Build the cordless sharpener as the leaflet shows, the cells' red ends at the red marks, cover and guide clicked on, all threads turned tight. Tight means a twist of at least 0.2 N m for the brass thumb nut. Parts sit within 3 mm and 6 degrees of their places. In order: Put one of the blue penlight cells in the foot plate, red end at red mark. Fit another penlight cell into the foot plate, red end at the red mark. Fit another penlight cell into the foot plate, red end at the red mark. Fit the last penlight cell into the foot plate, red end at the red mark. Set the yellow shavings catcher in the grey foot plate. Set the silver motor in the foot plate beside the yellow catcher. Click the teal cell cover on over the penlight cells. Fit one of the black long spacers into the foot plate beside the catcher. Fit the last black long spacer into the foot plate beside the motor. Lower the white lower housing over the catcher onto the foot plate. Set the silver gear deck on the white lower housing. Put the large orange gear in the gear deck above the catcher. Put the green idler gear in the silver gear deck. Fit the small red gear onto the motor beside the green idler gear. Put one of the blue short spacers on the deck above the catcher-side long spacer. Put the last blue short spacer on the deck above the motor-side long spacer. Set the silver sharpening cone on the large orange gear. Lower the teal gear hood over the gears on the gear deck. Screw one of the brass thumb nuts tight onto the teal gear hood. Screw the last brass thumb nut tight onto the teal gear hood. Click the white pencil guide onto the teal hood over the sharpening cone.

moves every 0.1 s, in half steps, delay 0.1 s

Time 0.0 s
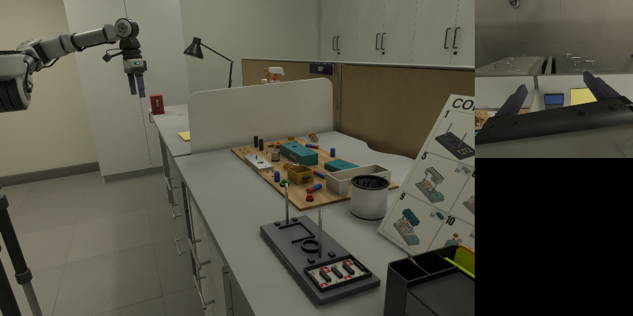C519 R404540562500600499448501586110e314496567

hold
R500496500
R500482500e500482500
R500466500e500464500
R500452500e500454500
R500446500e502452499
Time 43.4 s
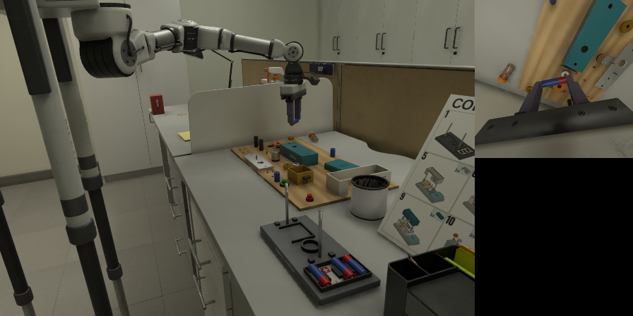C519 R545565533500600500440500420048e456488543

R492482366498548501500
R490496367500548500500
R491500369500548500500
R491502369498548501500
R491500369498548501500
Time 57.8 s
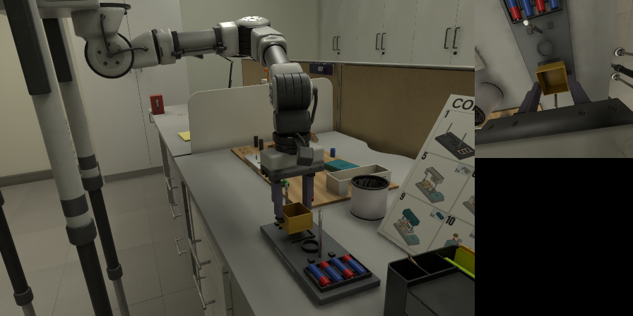C519 R521582398499600500406499467051e510497484

hold
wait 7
R499502498
R499506498
R499510498
R500510500
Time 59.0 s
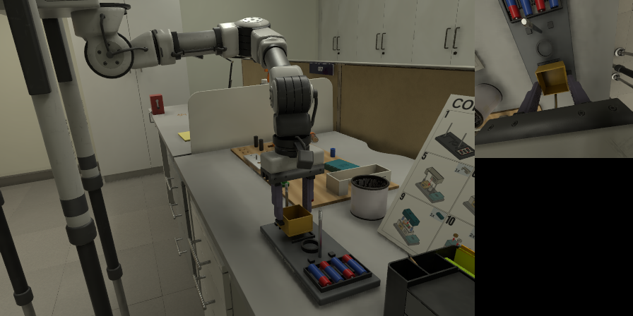C519 R521583398499600500406499467051e510498484

R500508500
R500508500
R500510500
R500510500
R500506500
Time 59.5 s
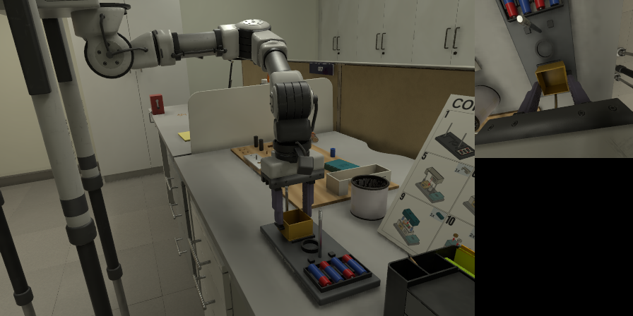C519 R522586398499600500406500467051e510499483

hold
hold
R500502500500500500510
R500502500500500500507
hold
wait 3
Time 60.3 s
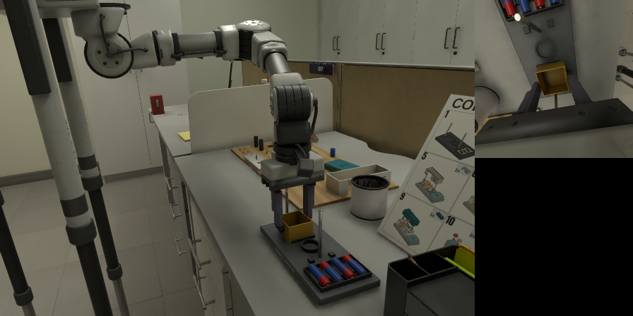C519 R522586398499600500406500467058e510499483

R500494500
R500486500
R500466500
R500438500
R501420513
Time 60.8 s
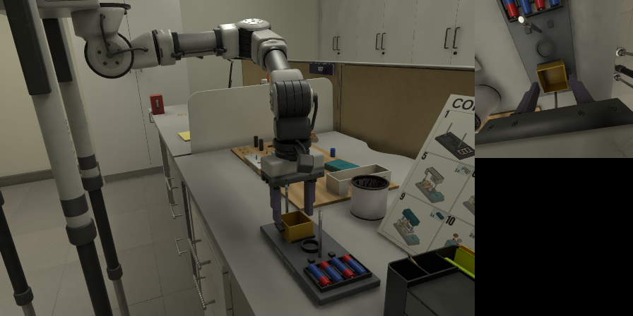C519 R522581398499600500406500467058e510495484

R502418534
R501436563
R502464595
R503488617501500502484
R505498627
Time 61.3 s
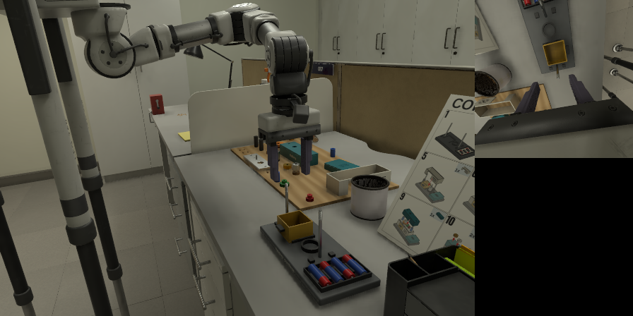C519 R522565414500600500406500467058e501486503

R504500629
R504500629
R504500629
R504500629
R504500629
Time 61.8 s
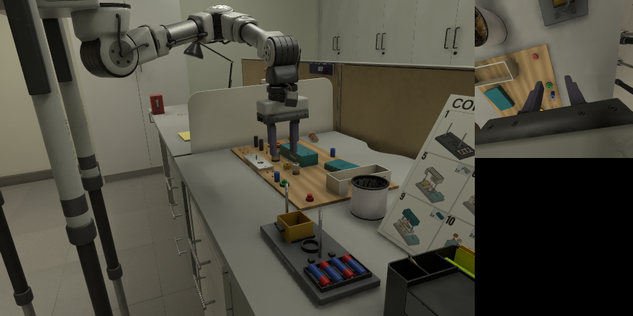C519 R523565448499600500406499467042e480484528

R504500629
R504500629
R504502629
R504504629
R504510629
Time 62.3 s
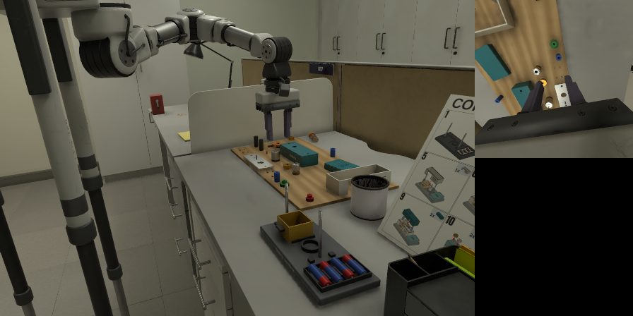C519 R524566483499600499406499467042e457483542

R502526621e441522525
R503546608e453536523
R502550580e473534514
R501536548e487518506
R500520520
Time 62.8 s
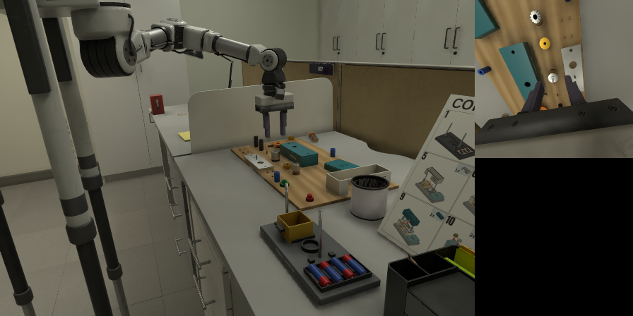C519 R525575510499600499406499467042e446490547

hold
hold
hold
R502500499
hold
R500500500
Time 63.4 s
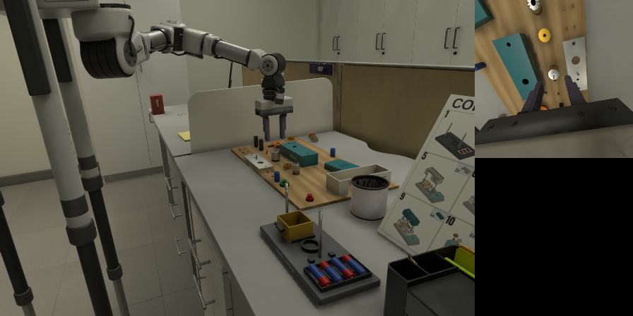C519 R525576511499600500406499467042e446490547

hold
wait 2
R500504500
R500512500
R500530500
R500546500
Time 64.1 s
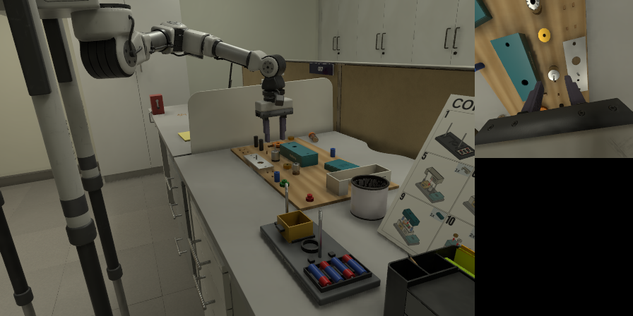C519 R525579511499600500406499467042e447492547

R500554500
R500552500
R500536500
R500520500
hold
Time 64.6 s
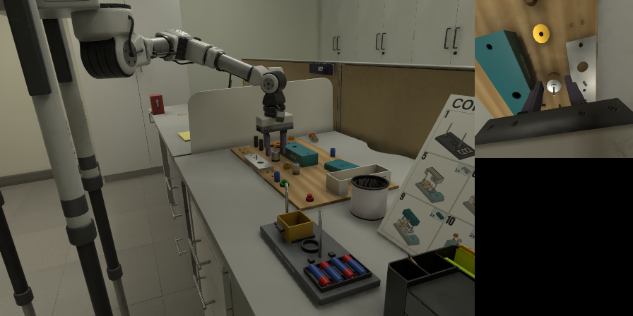C519 R525590511499600500406499467042e448498547

R500502500
R500500500499500498481
hold
R500500500500500500500
hold
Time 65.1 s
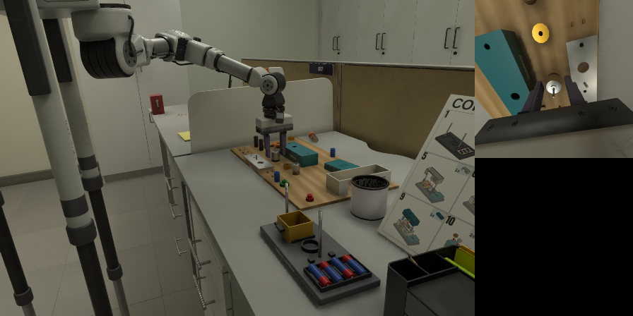C519 R525590511500600499406500467027e448498547

hold
hold
R500500500500500500496
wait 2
R500492500
R500478500
R501450497
R500424489
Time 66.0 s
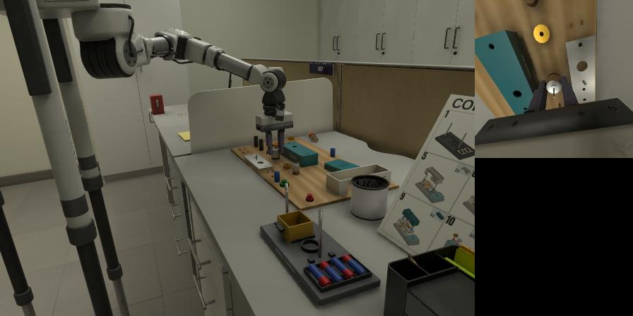C519 R525585511500600500406500467027e447495547

R501410467
R502410438
R503432405
R504458383
R504482374
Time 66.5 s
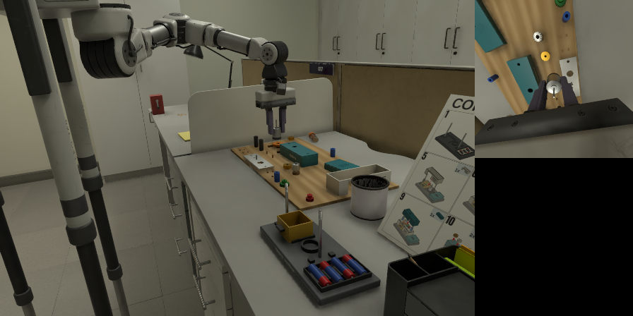C519 R525566492500600500406500467027e454484543

R503496372
R503500370
R504500369
R503500370
R503500370e589514433
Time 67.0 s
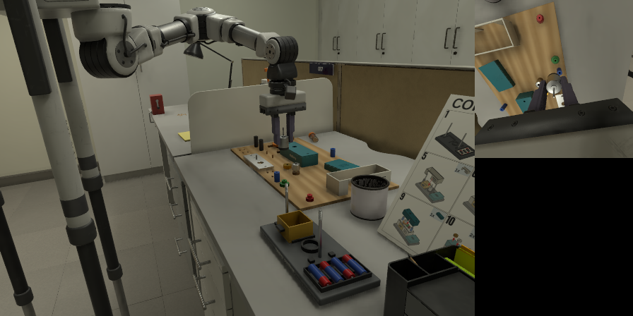C519 R526565457499600500406499467027e477484530

R503500370
R503500370
R503500370
R503498370
R504498369
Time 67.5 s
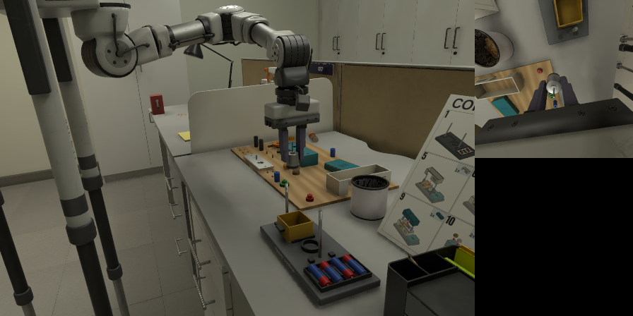C519 R527565423499600500406499467027e499486506

R505500371
R503506372
R501516377
R501540397
R503562420
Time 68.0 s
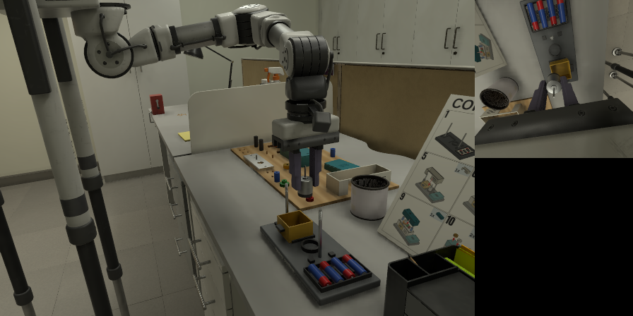C519 R527570391499600501406499467027e511491477

R503572453
R503570481
R501552497
R501528502
R500510500
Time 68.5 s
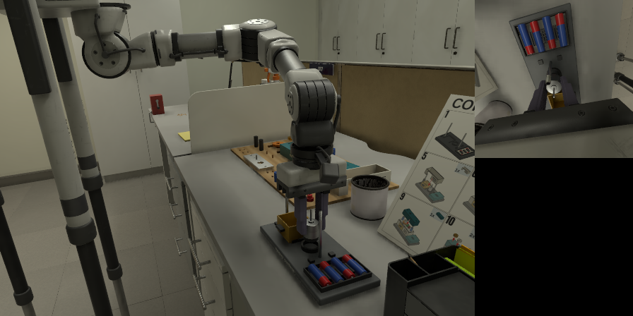C519 R527584384499600500406499467027e513500470

hold
hold
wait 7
R500504500
R500506500
R500508500
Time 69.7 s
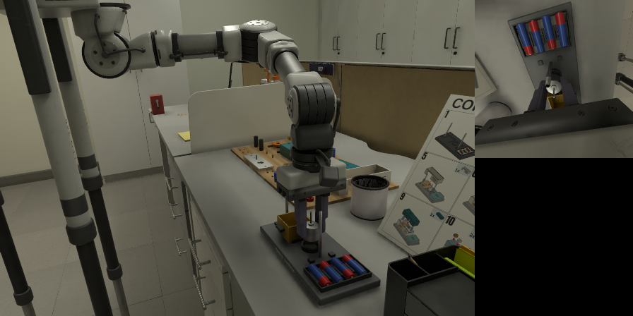C519 R528585384499600500406500467027e513500470

R500508500
R500508500
R500506500
R500506500
R500508500
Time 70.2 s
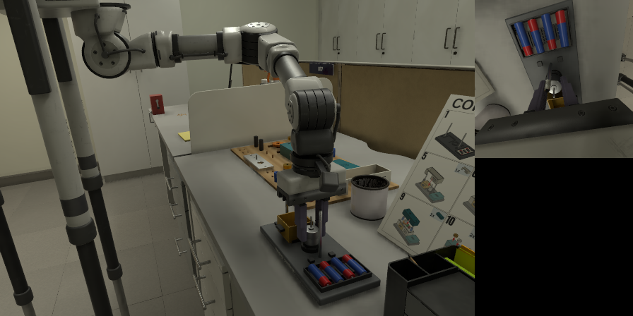C519 R528587384499600500406500467027e513501469

R500508500
R500506500
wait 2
R500502500500500500510
R500502500500500500507
hold
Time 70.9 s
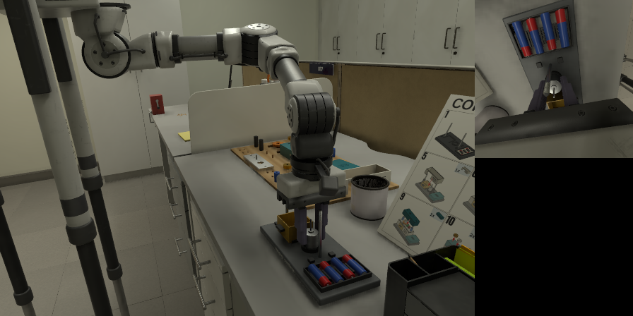C519 R527589384500600500406500467027e513502469

hold
R500500500
hold
R500494500
R500486500
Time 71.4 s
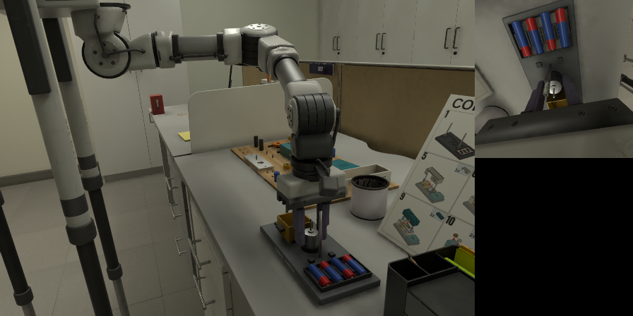C519 R527589384499600500406500467034e513502469

R500468500
R500444500
R502434506
R506438515
R516460537
